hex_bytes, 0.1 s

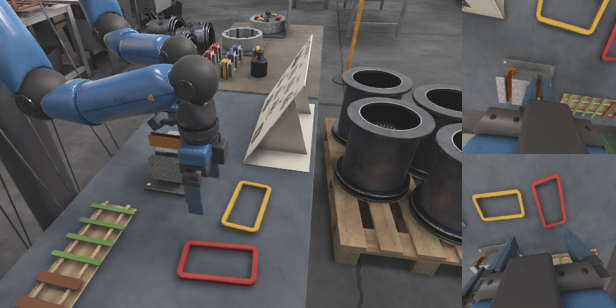R -62 416 447, 0 100 0, -24 0 -97, 94. L -115 442 646, -1 100 1, -27 1 -96, 14. Base. Camera 583, -2 60 80, 100 3 0

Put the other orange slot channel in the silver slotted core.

8008008008008008000007FB8138377F680A7EBFFF800800800
